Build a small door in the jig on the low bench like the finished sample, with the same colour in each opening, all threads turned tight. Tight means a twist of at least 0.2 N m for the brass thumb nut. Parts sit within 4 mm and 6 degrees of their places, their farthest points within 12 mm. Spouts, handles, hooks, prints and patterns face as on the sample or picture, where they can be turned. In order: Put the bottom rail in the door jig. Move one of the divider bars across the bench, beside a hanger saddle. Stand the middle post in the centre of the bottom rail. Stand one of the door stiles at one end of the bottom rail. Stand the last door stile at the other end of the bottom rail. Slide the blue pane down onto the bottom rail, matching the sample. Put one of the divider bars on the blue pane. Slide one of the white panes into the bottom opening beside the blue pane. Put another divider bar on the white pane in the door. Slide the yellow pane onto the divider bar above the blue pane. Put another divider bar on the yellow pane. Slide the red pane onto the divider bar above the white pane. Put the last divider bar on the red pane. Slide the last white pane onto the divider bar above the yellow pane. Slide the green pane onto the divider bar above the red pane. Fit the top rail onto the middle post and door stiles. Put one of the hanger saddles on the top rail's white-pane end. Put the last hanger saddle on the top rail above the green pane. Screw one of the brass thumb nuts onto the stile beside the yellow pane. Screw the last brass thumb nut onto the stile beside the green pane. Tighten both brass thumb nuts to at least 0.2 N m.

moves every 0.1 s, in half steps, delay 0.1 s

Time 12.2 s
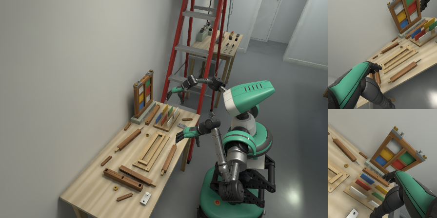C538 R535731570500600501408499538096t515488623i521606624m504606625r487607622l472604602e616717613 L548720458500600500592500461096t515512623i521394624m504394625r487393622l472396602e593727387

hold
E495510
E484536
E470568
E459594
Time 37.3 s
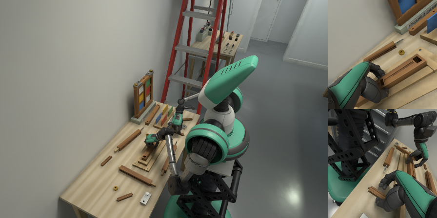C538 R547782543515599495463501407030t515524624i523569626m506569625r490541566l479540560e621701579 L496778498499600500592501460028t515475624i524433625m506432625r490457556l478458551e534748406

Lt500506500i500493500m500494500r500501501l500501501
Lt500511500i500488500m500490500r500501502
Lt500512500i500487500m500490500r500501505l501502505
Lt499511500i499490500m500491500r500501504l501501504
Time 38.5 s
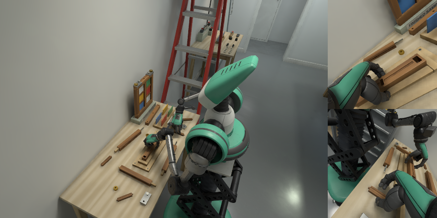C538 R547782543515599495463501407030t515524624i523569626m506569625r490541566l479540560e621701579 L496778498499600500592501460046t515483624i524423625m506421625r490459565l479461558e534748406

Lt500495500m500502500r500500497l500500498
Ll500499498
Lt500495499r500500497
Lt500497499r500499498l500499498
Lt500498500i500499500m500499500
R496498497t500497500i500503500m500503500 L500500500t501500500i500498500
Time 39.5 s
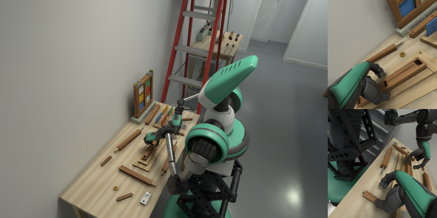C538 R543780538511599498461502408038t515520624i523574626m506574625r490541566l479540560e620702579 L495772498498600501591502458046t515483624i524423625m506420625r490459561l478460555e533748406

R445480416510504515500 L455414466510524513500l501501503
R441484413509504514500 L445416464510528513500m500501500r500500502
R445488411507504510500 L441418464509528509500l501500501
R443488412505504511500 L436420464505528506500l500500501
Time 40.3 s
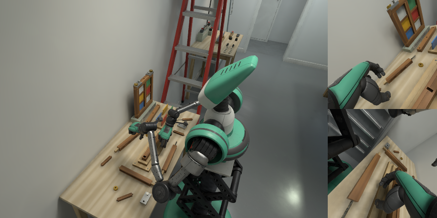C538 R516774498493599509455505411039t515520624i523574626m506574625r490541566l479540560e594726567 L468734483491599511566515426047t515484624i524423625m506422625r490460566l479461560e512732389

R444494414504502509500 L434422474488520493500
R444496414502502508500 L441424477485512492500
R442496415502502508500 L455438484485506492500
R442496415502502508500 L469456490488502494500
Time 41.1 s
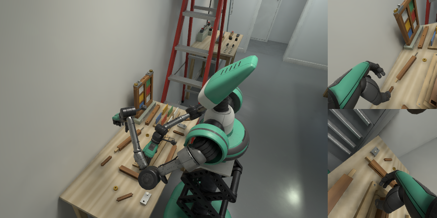C538 R489773461483598514453504412039t515520624i523574626m506574625r490541566l479540560e564734537 L454716476500600500558500419047t515484624i524423625m506422625r490460566l479461560e497718397

R433508428500500509500
R432510437499500507500e448474441
R445510453499500507500e451464461
R458508471e463468478
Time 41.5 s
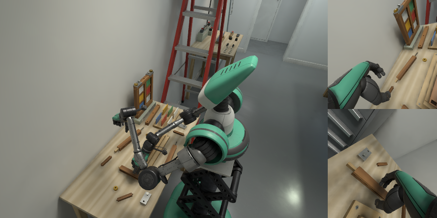C538 R476775448479597514453503412039t515520624i523574626m506574625r490541566l479540560e555731525 L454716476499600500558500419047t515484624i524423625m506422625r490460566l479461560e497719397

R477506489497500504500e482482491
hold
R501500502 L501498502
hold
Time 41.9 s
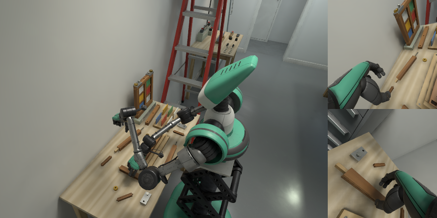C538 R472776445477596513453501412039t515520624i523574626m506574625r490541566l479540560e550727522 L454716476499600500558500419047t515484624i524423625m506422625r490460566l479461560e497718397

R500500500
hold
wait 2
R499512503501498502500e495494504
R499524503e491488509
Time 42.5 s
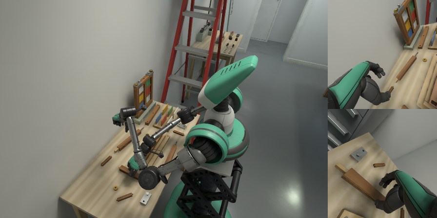C538 R472776445477596513453501412039t515520624i523574626m506574625r490541566l479540560e550727522 L454716476499600500558500419047t515484624i524423625m506422625r490460566l479461560e497718397

R499532503e488486508
R498532501e491488504
R500530500e497494499
R500526500
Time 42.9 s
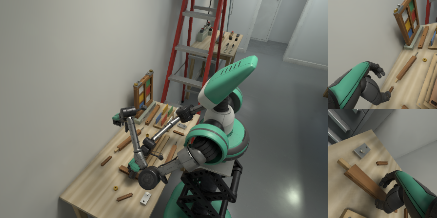C538 R472782446476596514453501412039t515520624i523574626m506574625r490541566l479540560e548724523 L454716476499600500558500419047t515484624i524423625m506422625r490460566l479461560e497719397

R502516499
hold
R500498500
Rt500503500i500496500m500497500
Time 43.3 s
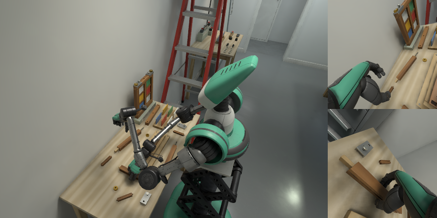C538 R472786446476596514453501412039t515520624i523574626m506574625r490541566l479540560e548724522 L454716476499600500558500419047t515484624i524423625m506422625r490460566l479461560e497718397

Rt500506500i500494500m500495500
Ri500494500m500495500
Rt500505500i500494500m500495500
Rt500504500i500494500m500495500
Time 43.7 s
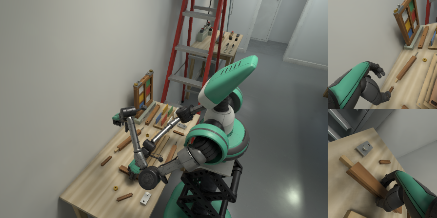C538 R472786446476596513453501412028t515525624i523567626m506569625r490541566l479540560e548724523 L454716476499600500558500419047t515484624i524423625m506422625r490460566l479461560e497718397

Rt500504500i500494500m500495500
Rt500499500i500499499m500495500
Rt500504499i500496499m500499499
Rt501513497i499493498m500496498r500500498l500500498
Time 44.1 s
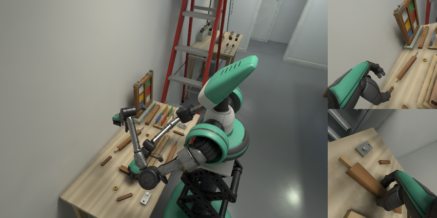C538 R472786446476596513453501412025t515525625i524565626m506565626r490541566l479540560e548724523 L454716476499600500558500419047t515484624i524423625m506422625r490460566l479461560e497718397

Rt502521494i499490497m499494497r500500497
Rt502522494i498489497m499492497l501500497
Ri498488497m499491497r500500497
Rr500500497l501501498
Ri499488496l500500498
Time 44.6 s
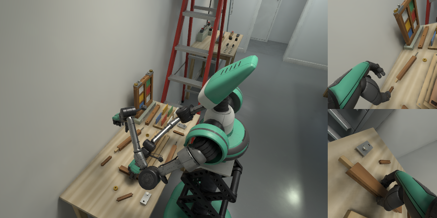C538 R472786446476596513453501412022t514528624i523565626m506565625r490541562l479540556e548724523 L454716476499600500558500419047t515484624i524423625m506422625r490460566l479461560e497718397

Rt503520494r500500497l500500498
R500496500
R501476502r500501497l500501498
R503452505501500506500e493482528
R511436519504498518500e501482553
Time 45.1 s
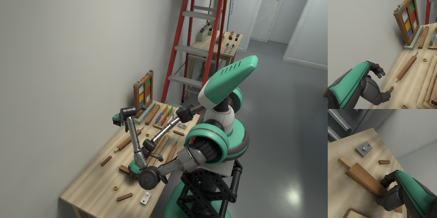C538 R472784446476596513453501412022t515527624i524564626m506564625r490541559l479540554e548724523 L454716476500600500558500419047t515484624i524423625m506422625r490460566l479461560e497718397

R523428534507496528500r500501498l500501498
R527428543507496534500
R526428545508498536500
R525432548511498537500r499501499
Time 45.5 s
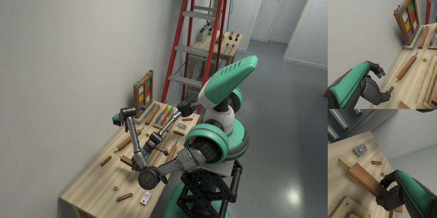C538 R475769452458589516456495410022t515527624i524564626m506564625r490542557l478542552e550722537 L454716476500600500558500419047t515484624i524423625m506422625r490460566l479461560e497719397

R524436551513496536500
R525440552513496536500
R523444553514498535500
R523450553514498535500
